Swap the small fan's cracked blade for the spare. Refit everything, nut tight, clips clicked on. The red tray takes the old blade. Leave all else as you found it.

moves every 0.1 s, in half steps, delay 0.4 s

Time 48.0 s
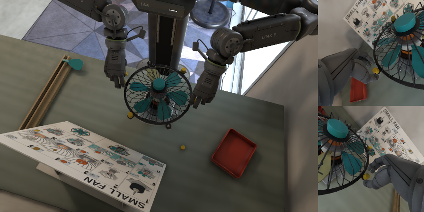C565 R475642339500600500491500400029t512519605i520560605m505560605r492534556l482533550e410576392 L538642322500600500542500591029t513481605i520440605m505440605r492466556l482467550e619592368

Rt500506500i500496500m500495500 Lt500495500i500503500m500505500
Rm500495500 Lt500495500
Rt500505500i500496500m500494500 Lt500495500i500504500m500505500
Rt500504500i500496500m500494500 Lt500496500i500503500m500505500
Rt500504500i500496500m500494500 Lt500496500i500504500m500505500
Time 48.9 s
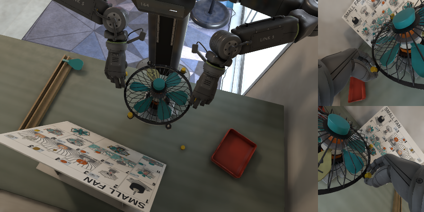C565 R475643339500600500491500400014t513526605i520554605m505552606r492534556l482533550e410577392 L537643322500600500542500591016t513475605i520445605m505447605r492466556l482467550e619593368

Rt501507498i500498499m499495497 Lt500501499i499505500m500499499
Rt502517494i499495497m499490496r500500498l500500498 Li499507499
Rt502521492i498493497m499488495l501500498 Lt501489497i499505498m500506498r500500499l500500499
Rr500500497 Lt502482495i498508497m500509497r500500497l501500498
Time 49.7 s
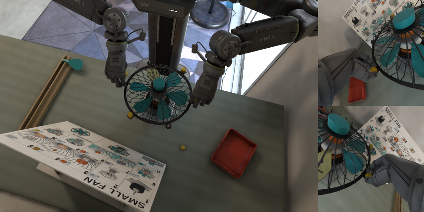C565 R475644339500600500491500400008t512528604i520549605m505548605r492534554l482533548e410577392 L537643322500600500542500591009t512473604i520452606m505451605r492466555l482467550e619593368

Rr500500498l500500498 Lr500500498l500500498
Lr500500498l500500498
Rr500500498l500500498
Lr500500498l500500498
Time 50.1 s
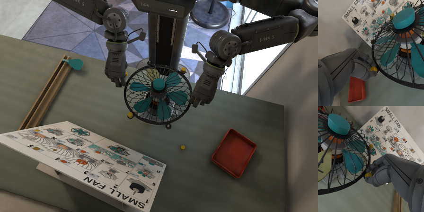C565 R475644339500600500491500400007t512529604i520549605m505548605r492533551l483533546e410577392 L537643322500600500543500591007t512472604i520452605m505452605r492466552l483467547e619593368

hold
R499496503r500501499l500501499 L499496503
R499492503 L499492503r500499499l500499499
R499490503 L499490503
R501486502t502520492i498492497m500489495r499501499l500501499 L499486503
R501484502t502523491i498491497m500488495 L499484503t503478491i497510496m499511495r500499499l500499499
R499482503t503525489i498489496m500486493 L499482503t503476490i497512495m499512494
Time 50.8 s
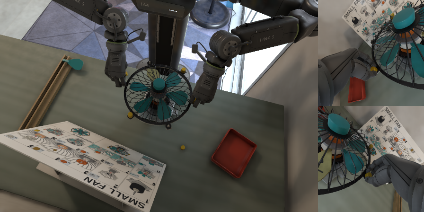C565 R475643339500600500491500400007t512529604i520549605m505548605r492534548l482534543e410577392 L537643322500600500542500591007t512472604i520452605m505452605r492467549l482467544e619593368

R499482503t503526488m499485492r500501499l500501500 L500488504t503478491i498511496m500511495
Rt502522491i498490496m497486493 L501494502t502482493i499510496m501509496r499499499
Rt502520492i497491496m496487493r500501499
Rt502518494i497492497m497488494 Lt501482493m499510495
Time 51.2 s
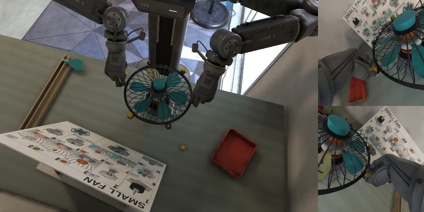C565 R475642339500600500491500400007t513529604i520549605m507549607r491535548l482535543e410576392 L537641322500600500543500591006t513471604i520452605m504452605r492465548l482465543e619592368

Rt502517493 L499498503r500499500
hold
hold
hold
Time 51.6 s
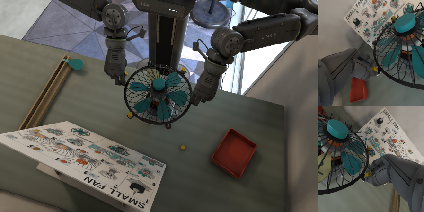C565 R475641339500600500491500400007t513529604i520549605m506548606r492536547l482535543e410575393 L538641321500600500542500591006t513471604i521452605m506452606r491464547l482465542e619592368

R499484498t500515495i499492497m501491496 L499484503t501484494i497508497m500509495
R497468493500496500500t499514495e501482511 L504470498500502500500t501485495i497507498m500508496
R490462476500478500500t499513496i499493497m501492496 L518468482t500486495
R485468454500456500500t499513496i498494498m500492496 L535480463500504500500t500486495i498507497m499507496
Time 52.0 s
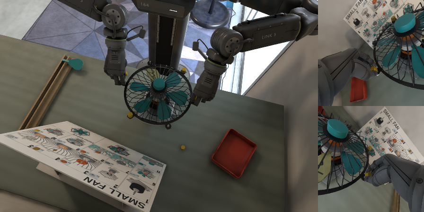C565 R475641339500600500491500400006t514530604i520549605m504547606r492536547l482535543e410575393 L537641322500600500542500591006t513471604i521452605m505452605r491464547l482465542e619592368

R477482429500432500500t499513496m499493496 L548514448500506500500t500487495e517514516
R469496408500418500500t499514495i499495498 L553552443500506500500e516520515
R464510398499408498500t499515495i499494498m499492496 L552584446500506500500t500485495m499508496
R463528396497410499500t500516494i499493497m500491496 L547602451t501483494i498508497
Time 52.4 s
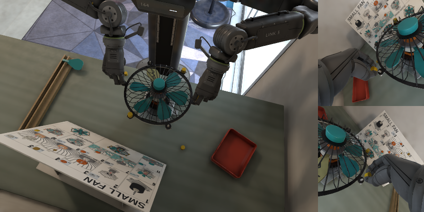C565 R474636336500600500501500400007t513528605i520549605m506548606r492536547l482535543e409574395 L540637319500600500543500590007t513472604i520452606m506452605r491464547l482465542e620592370

R470558415495424498500t500517494 L544608454497504499500m500509496
R479590437495446498500t500516494 L542608458497504499500
R487616464496468497500e510584471 L536600465
R493626481497482499500e511576477 L531590472500504500500
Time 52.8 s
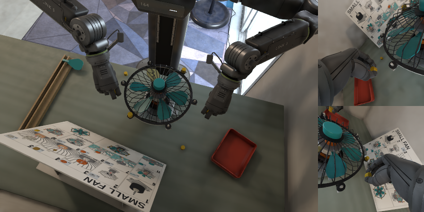C565 R469637320499600502548502412007t513529604i520549605m505548606r492536547l482535543e406582393 L548648310500600501547500588007t513472604i520452605m504452605r491464547l482465542e623596371

R497622493497490499500e511568481 L522576481
R496612497500494500500e511562486 L514564489
R497594499500496500500e512552488 L506552495e492512488
R498576501t499513496i499494498m499491496e511542490 L502542499t500488497i499505499m499507497e491508486
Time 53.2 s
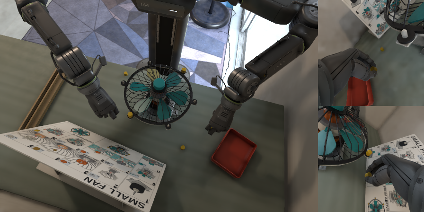C565 R466654311500600500568500427007t513529604i520549605m505548606r492536547l482535543e408596388 L555665303500600500548500587007t513472604i520452605m506452605r491464547l482465542e622601370

R499558503t499511497i499495499m500492497 L500526500
R499546503 L499512503
R499530503m500492496
R499514503
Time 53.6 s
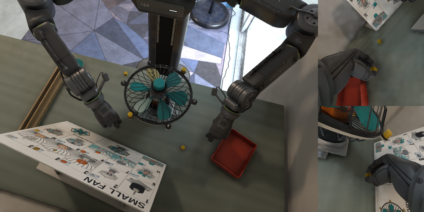C565 R466670310500600500570500429007t513529604i520549605m505548606r492536547l482535543e410605385 L557675301500600500549500587007t513472604i520451605m505452605r491464547l482465542e621603368

hold
hold
hold
Rt500506498i499498499m500496498 Lt499494498i500503499m500504498
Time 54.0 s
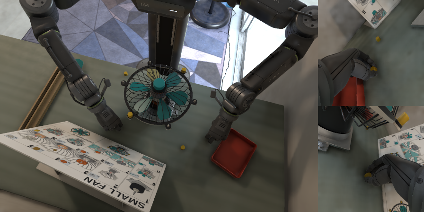C565 R466676310500600500570500429008t512528605i520549605m506548607r492536547l482535543e410608385 L557677301500600500549500587007t513472605i520451606m505452605r491464547l482465542e620603368

Rt500501500i500500501m500499500 Lt500501500i500501500m500501500
Rt500499500i500501500m500501500 Li500499500m500499500
Rt500499500i500502500m500502500 Lt500501500i499498500m500498500
Rt500498499i500502499m500502499 Lt500501500i499497500m500497500
Rt500498500i500503500m500503500 Lt500502500i500497500m500497500
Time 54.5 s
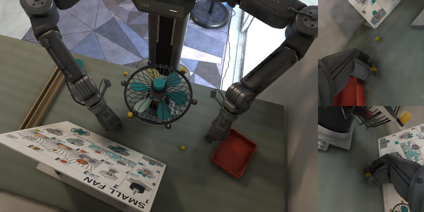C565 R466677310500600500570500429008t512528605i520549605m506548606r492536547l482535543e410608385 L557677301500600500549500587008t513472605i520451606m505452605r491464547l482465542e620603368

Rt500493500i500508500m500510499r500499503l500499503 Lt500507499i500491499m500491499r500502502l500500501
Rl500499502 Lr500501503l500501504
Rr500498506l501498505 Lt500505500m500494500r500502506l500501503
Rt500499500m499502500r500500504l500499502 Lt500502500i500498500r500500504l501501505
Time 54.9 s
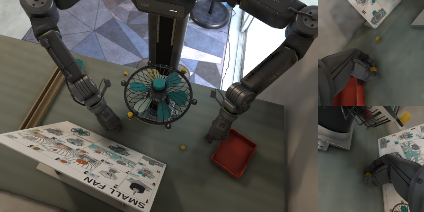C565 R466677310500600500570500429013t512525605i520551605m506551606r492536547l482535543e410608385 L557677301500600500549500587013t513474605i519448606m505449606r491464547l482465542e620603368

Rr500500502l501498503 Lr500500502l500500503
Rr500500502l501499502 Lm501500500r500500502
R499492503l501499502 L499490503l500500501
R501478502 L497474504
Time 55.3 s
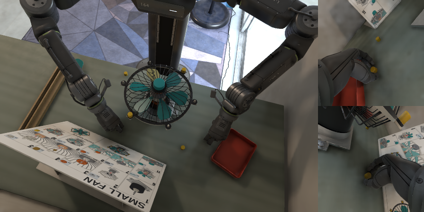C565 R466677310500600500570500429028t512519605i520559605m506560605r492534551l482534546e410608385 L557677301500600500549500587027t512481604i520440605m505441605r492466551l481466546e620603368

R501456502t501499500i500501500r500500502l500500501 L494452512498506501500t500501500m500499500r500500502l501500501
R504432503 L491428522500516500500
R505410502500498500500e495456504 L483408535500530500500l500500501e510486515
R510392502e499448503 L477394544500540500500e520476528
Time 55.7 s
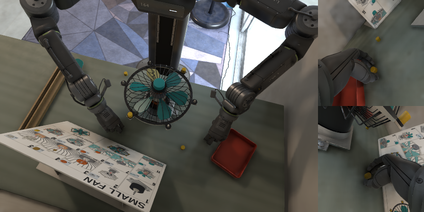C565 R466676310500600500570500429027t512519605i520559605m505560606r492534554l482532549e410608385 L557676301500600500549500587027t513481604i520440605m506441605r492466554l482466548e620603368

R512380501500496500500e501444502 L472386553500548500500l500501501e514474524
R512376501500496500500e504446503 L471382556500550500500
R520378499500494500500e511448499 L470382561500554500500
R530384499500490500500e522454490 L467386565500558500500
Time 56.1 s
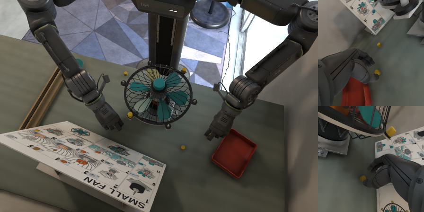C565 R467665310500600500570500429029t513519605i520560605m505560606r492534555l482532550e409601386 L555664304500600500558500582028t512481604i520440605m505440605r492466555l482466549e624600372

R548406494500486500500e534466479 L460400575500566500500
R565438493500480500500e545480469 L455422586500578500500
R569468491500480500500 L449444598502588499500
R559488494500482500500 L448458603502594499500
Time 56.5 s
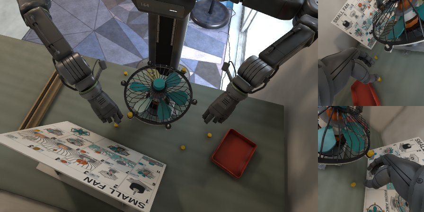C565 R469645310500600500572500431029t513519605i520560605m505560606r492534555l482532550e410592386 L550646313500600499578500562029t512481604i520440605m505440605r492466556l482467550e626596376

R540496496499488498500 L444470605502596499500
L443484607503598501500
L445500602503592501500e464484457
L451514592503584501500
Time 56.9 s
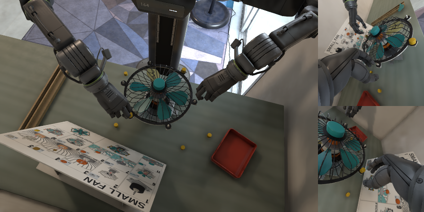C565 R479635308500600500579500439029t513519605i520560605m505560606r492534555l482532550e418590381 L543633327500600499597500523029t512481604i520440605m505440605r492466556l482467550e625594375

L460522577502570499500
L471524559500554500500
L479520539500534500500
L488512521501518502500
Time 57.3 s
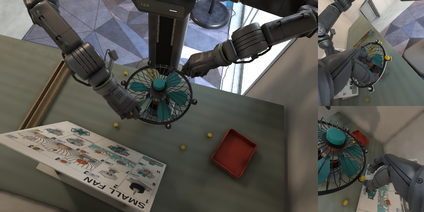C565 R483635308500600500581500442029t513519605i520560605m505560606r492534555l482532550e419590380 L534631344500600499595500470029t512481604i520440605m505440605r492466556l482467550e620591369

hold
hold
hold
hold
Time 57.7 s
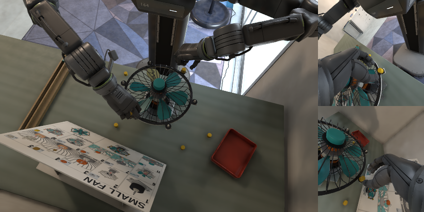C565 R483635308500600500581500442029t513519605i520560605m505560606r492534555l482532550e419590380 L530635353500600499583499444029t512481604i520440605m505440605r492466556l482467550e616591364

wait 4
R499510503 L501512502
R498522505 L503524501
R498532505 L503534501
R497534504 L500534500
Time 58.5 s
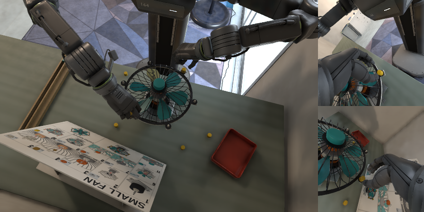C565 R483635308500600500581500442029t513519605i520560605m505560606r492534555l482532550e419590380 L529635353499600500582500442029t512481604i520440605m505440605r492466556l482467550e616592364

R499532503 L501532502
R499526503 L499528503
R499518503 L499518503
hold
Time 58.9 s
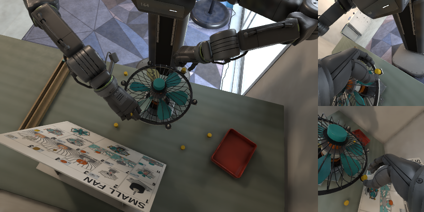C565 R483639308500600500581500442029t513519605i520560605m505560606r492534555l482532550e419593380 L530640353499600500582500442029t512481604i520440605m505440605r492466556l482467550e616594364

hold
Rt500505500i500497500m500497500 Lt500498500i500503500m500503500
Rt500507500i500495500m500494500 Lt500495500i500505500m500505500
Ri500495500 Li500505500m500505500
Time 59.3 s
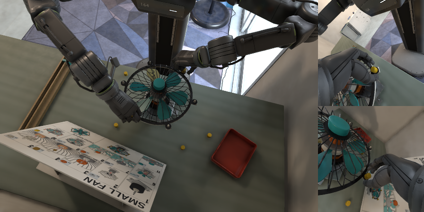C565 R483643308500600500581500442029t513519605i520560605m505560606r492534555l482532550e418594380 L530643353499600500582500442029t512481604i520440605m505440605r492466556l482467550e616595364

Rt500506500i500495500m500494500 Lt500496500i500505500m500505500
Rt500506500i500495500m500494500 Lt500496500i500505500m500505500
Rt500506500i500495500m500494500 Li500505500m500505500
Rt500501499i500495500m500494499 Lt500496500i500505500m500505500
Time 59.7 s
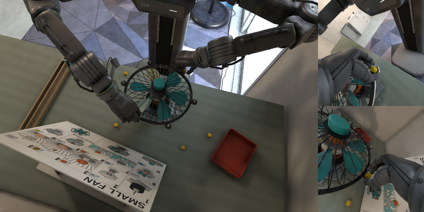C565 R483643308500600500581500442019t513524605i520556605m505555606r492534555l482532550e418595380 L530643353499600500582500442021t513478604i520445605m505444605r492466556l482467550e616595364

Ri500495500m500499499 Lt500496500i500506500m500505500
Rt500503499i500497500m500498499 Lt500496500i500501500m500506500
Rt501515496i499496498m500494497r500500499l500501500 Lt500495498i499504498m500503498
Rt502524491i498492496m500490495r500500497l500501498 Lt501485494i498509496m499507495r500500498l500500498
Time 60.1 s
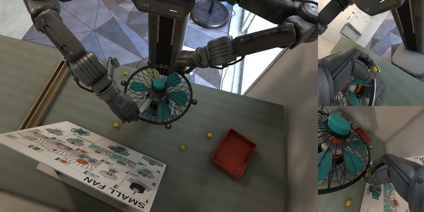C565 R483643308500600500581500442011t513527606i520551605m505550606r492534555l482532550e418594380 L530643353499600500582500442013t513474604i520449606m505449605r492466556l482467550e616595364

Rm500490495l501500498 Lt502478491i498513495m499510494l501500498
Rt502521492l501500498 Lt502483494i498510497m499508496r500500497
Rm499490495r500500498l501500498 Lt502483494l501499498
Rr500500498 Lm500508496r500500498
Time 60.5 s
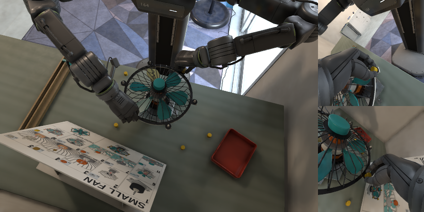C565 R483643308500600500581500442008t513529605i520549605m505549605r492534554l482533549e418595380 L529643353500600500581500442008t513472604i520451605m505451605r492466555l482467550e616595364

Ri498492497r500500498l500500498 Li498509496r500500498l500500498
Rt502523491i498491497m500489495r500500498l500500498
Rt503525489i498489496m500488494r500500498 Li498510496r500500498l500500498
Rt503527487i498488495m500487493r500500498l500501498
Rr500501498
Lr500500498l500499498
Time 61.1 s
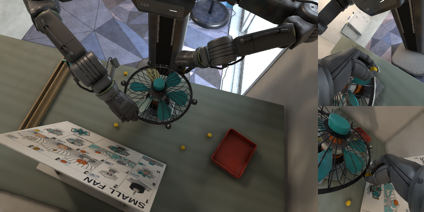C565 R483643308500600500581500442007t513530605i520549605m505549605r492534550l482533545e418595380 L529644353499600500582500442007t513472604i520452605m505452605r492466551l482467546e616595364

R503494505l500501499
R503492505 L501492502
R503488505r499501499 L501490502r500499499l500499499
R503486505 L499486503t501482493
R503482505 L499484503t502480491i497512495m499510495
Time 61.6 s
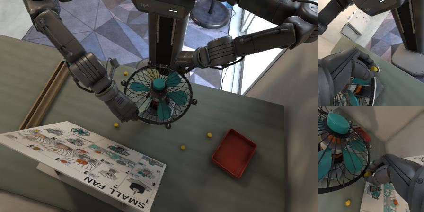C565 R483643307500600500581500442007t514529605i521549605m507549605r492535548l482534543e418595380 L529644353499600500582500442007t513472604i520452605m506452605r492466549l482466544e616595364

R503478505 L500482504t502477490i497514494m499512494r500499499
Rm497485492 L500484504t502477490
R499494503t504523490i497490496m497486493r500501499 Li498514494
Rt504519493i497492497m496487494 Lt501484494i498510496m499509496r499499499
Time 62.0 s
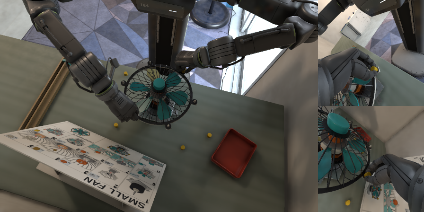C565 R483643307500600500581500442007t514529605i521549605m507549606r491535547l482535543e418594380 L530643353500600500582500442008t513471604i520451606m506451605r492465548l482465543e616595364

hold
hold
Ri498491496m500490495 L499498503
hold
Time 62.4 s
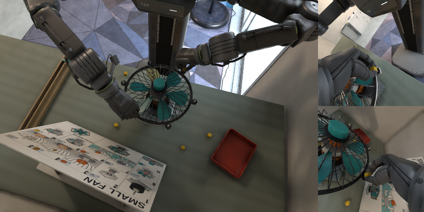C565 R483641308500600500581500442007t512530604i521549605m509550606r491536547l482535543e419593380 L530641353499600499582500442006t513471604i520452605m506451605r492464547l482465543e616594364

hold
hold
hold
Rt499519493i498490497m499491496
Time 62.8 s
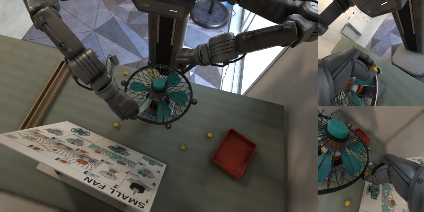C565 R483641308500600500581500442006t515530605i520550605m504548605r491536547l482535543e418593380 L530641353499600500582500442007t512471604i520452605m505452605r491464547l482465543e616594364

L498498501
hold
hold
hold
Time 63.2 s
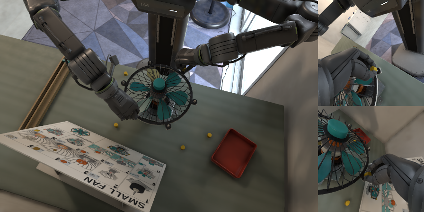C565 R483641308500600500581500442006t516530605i520550605m506548605r491536547l482535543e418593380 L530641353499600500582500442007t512471604i520452605m505452605r491464547l482465543e616594364

R496482502 L503484501t502485494m500508496e498488501
R488466503500502500500t499516494i498491497m500492496 L511468499500496500500t502487495i498508497m500507497
R459460507500520500500t499515494i498492497m500493496e479466521 L536464487500478500500t501488496m500506497
R426468511500540500500t499514495 L562476472500458500500i499507497
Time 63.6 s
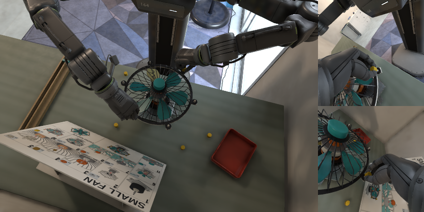C565 R483641308500600500581500442006t514530605i520550605m505548606r491536547l482535543e418593380 L529641353499600500582500442007t512471604i520452605m505452605r491464547l482465543e616594364

R393482514500560500500t499513495 L587498460500440500500t501489496
R374492514500568500500t500515494 L600524454500432500500t501488496
R365500514500572500500t500517494i499492497m500492496e441468566 L598554455499434498500t502486495
R360504514500574500500t501518493i499491497m500491496 L589580459501442497500t502485495i498508498m499507497
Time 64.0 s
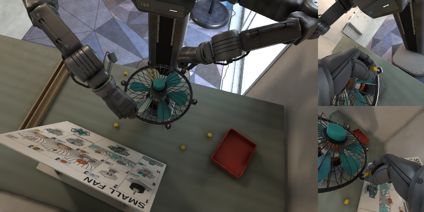C565 R479636308500600500578500438007t514530605i520550605m505549606r491536547l482535543e415589383 L533637351499600500585500447007t512472604i519452605m505452605r491464547l482465543e620593369

R360504514500576500500 L564606471501458497500t502484495
R358506515500576500500t501517494i498492497 L540620483499474498500t502485495i498508497
R358504515501576502500 L519622493i498509496
R358506515501574502500e473492542 L508616498499494498500
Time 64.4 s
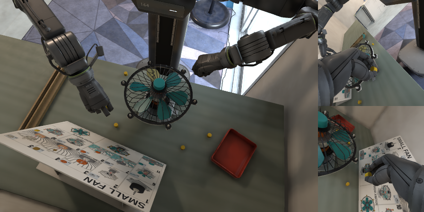C565 R459635310500600500549500413007t513530605i520549605m505549605r491536547l482535543e405584394 L548641344499600500598501481007t512472604i520452605m505452605r491464547l482465543e630601383

R359506512501576502500e479496535 L503598501
R364512512500574500500e484496528 L501580502
R384540512501562502500 L501562502
R412574511501546502500 L501548502
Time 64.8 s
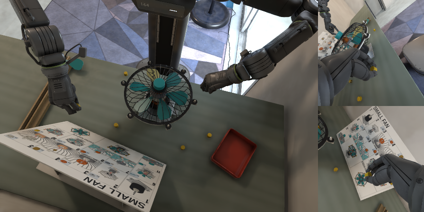C565 R436636312501600500508500400007t512530605i520549605m506549606r491536547l482535543e398582403 L555661340500600500600500496006t513471604i520452605m505452605r491464547l482465543e632604386

R445608506501530502500 L501530502
R469626504
R486628502501508502500t502517494
R491618504498504501500e499566480
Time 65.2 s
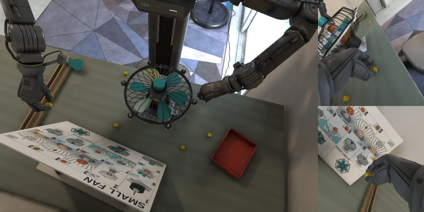C565 R415640314501600500469500405007t512530605i520549605m506549606r491536547l482535543e396583406 L555674340500600500600500497006t513471604i520452605m505452605r491464547l482465543e631606383

R495598504498504501500
R497582504
R499564503t502514495i498493497m499492496
R499550503t502512496i498494498m499493497
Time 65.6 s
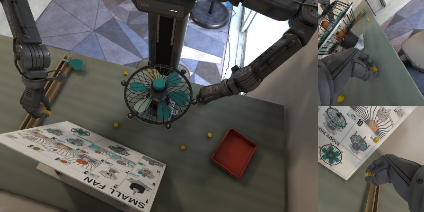C565 R409660314500600501460501409007t513530605i520549605m506549606r491536547l482535543e395593403 L556677340500600500600500497006t513471604i520452605m505452605r491464547l482465543e630606383

R501532502
Ri499494498
hold
hold
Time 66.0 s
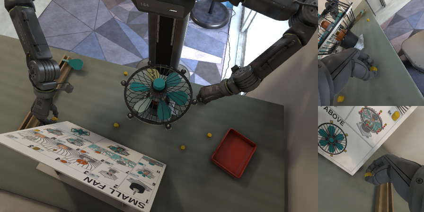C565 R409674314500600500458500409007t513530605i520549605m505549606r491536547l482535543e396600401 L556677340500600500600500497006t513471604i520452605m505452605r491464547l482465543e630606383

R499498503
hold
Rt500506498i499497499m500497499 Lt500493498i499504499m500504499
Rt501500500i499500500m500499500 Lt501500500i500501500m500501500
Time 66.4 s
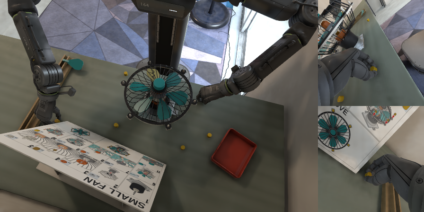C565 R409677314500600500458500409007t514530605i520550605m505549605r491536547l482535543e396601401 L556677340500600500600500497006t513471604i520452605m505452605r491464547l482465543e630606383

Rt500499500i500501500m500501500 Lt500501500i500499500m500499500
Rt500499500i500502500m500502500 Lt500501500i500499500m500498500
Rt500499500i500502500m500503500 Lt500501500i500498500m500497500
Rt500498500i500503500m500503500 Lt500502500i500497500m500497500
Rt499492500i500508500m500509500r500499503l500500502 Lt500508500i500490499m500491499r500501503l500501503
